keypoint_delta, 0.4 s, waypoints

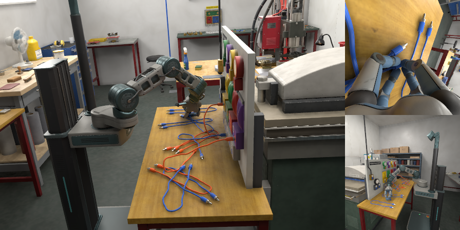R 49 696 1823, -19 73 66, 54 -48 69, 10, tips 0 -20 156, 8 0 160, 0 10 160, -20 0 156. Base. Camera 1522, -3 36 93, 100 7 0

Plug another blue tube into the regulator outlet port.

R494452490530496514523506496t500527483i451500455m500453456r540500470 B500500500
